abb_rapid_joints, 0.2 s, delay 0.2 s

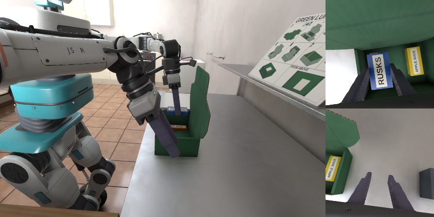R joints 91 63 -93 124 62 -74 64, 503 -255 140, 50 1 -86, 2 -100 1, 44. L joints 91 19 -92 88 80 -85 71, 528 53 115, 20 1 -98, 2 -100 -1, 54. Torso joints 330. Camera 479 -612 398, -2 92 -39, 100 5 5
T_ROB_R: MoveAbsJ [90.7,62.9,-92.9,123.6,62.1,-73.5,63.7], vmax, fine, tool0;
T_ROB_R: g_MoveTo 44.2;
T_ROB_L: MoveAbsJ [90.9,18.9,-92.2,87.7,79.9,-84.8,70.8], vmax, fine, tool0;
T_ROB_L: g_MoveTo 53.5;
Set_torso [329.7];

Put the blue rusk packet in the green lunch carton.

T_ROB_R: MoveAbsJ [90.4,62.9,-93.1,123.6,61.7,-73.2,63.8], vmax, fine, tool0;
T_ROB_L: MoveAbsJ [85.7,10.6,-95.1,80.4,75.4,-80.0,73.1], vmax, fine, tool0;
T_ROB_L: g_MoveTo 45.8;
Set_torso [332.4];
